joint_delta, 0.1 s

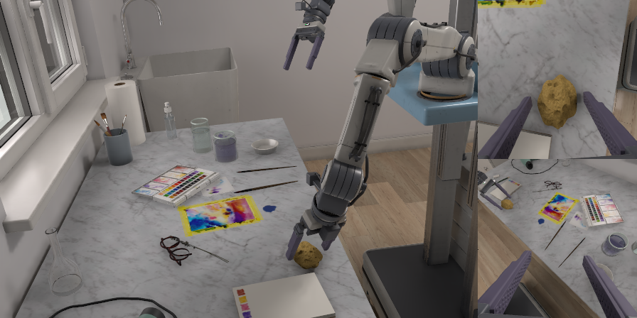R joints 4 -5 145 73 34 79, 607 -80 1062, 45 50 -75, 63 -77 -14, 80. L joints 45 67 76 33 51 38, 694 457 781, 21 -40 -89, -94 -32 -7, 80. Torso joints 713. Camera 853 1334 1415, -3 -91 -41, -99 7 -9

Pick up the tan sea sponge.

L498503501503495498500
